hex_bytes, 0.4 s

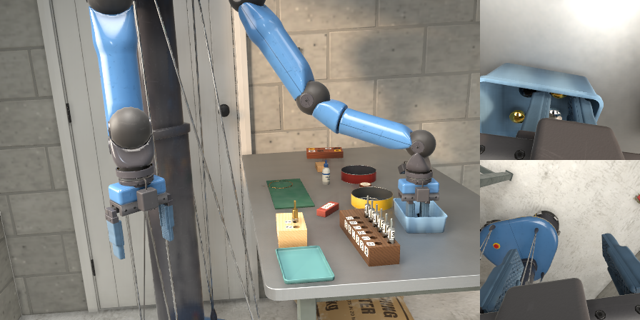R -205 366 786, 0 100 0, -76 0 -65, 94. L 458 516 1139, 0 100 0, -100 0 8, 24. Base. Camera 1340, -1 26 96, 100 6 0

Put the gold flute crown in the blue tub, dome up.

80080080080080080000080380352D8008008005D3800800800
